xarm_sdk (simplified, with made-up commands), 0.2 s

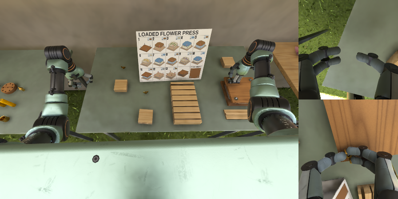R 552 -526 63, 0 0 -100, -99 16 0, 4, tips 0 -13 129, 12 5 129, -12 11 131. L 534 376 73, 0 0 -100, 35 -94 0, 30, tips 0 24 130, 12 -23 131, -12 -23 131. Base. Camera 117 -3 683, 45 -1 -89, -3 -100 0
right.set_servo_cartesian([551.9, -526.0, 62.5, -179.9, -0.1, -99.1])
right.set_gripper_position(25)
right.move_thumb(0.0, -12.5, 129.3)
right.move_index(11.5, 5.0, 129.1)
right.move_middle(-11.5, 11.4, 131.0)
left.set_servo_cartesian([533.9, 376.3, 72.6, 180.0, 0.1, 20.4])
left.set_gripper_position(202)
left.move_thumb(0.0, 24.5, 129.7)
left.move_index(11.5, -22.7, 130.8)
left.move_middle(-11.5, -22.6, 130.7)
base.move(0.0, 0.0, 0.0)

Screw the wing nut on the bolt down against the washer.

right.set_servo_cartesian([552.1, -524.5, 61.2, -180.1, 0.0, -99.2])
right.set_gripper_position(0)
right.move_thumb(0.0, -4.6, 124.5)
right.move_index(11.5, 1.1, 127.3)
right.move_middle(-11.5, 2.6, 126.1)
left.set_servo_cartesian([534.0, 376.5, 72.4, 179.9, 0.1, 20.4])
left.set_gripper_position(204)
left.move_thumb(0.0, 25.0, 129.6)
left.move_index(11.5, -23.3, 130.7)
left.move_middle(-11.5, -22.7, 130.7)
base.move(-0.1, -0.1, 0.0)
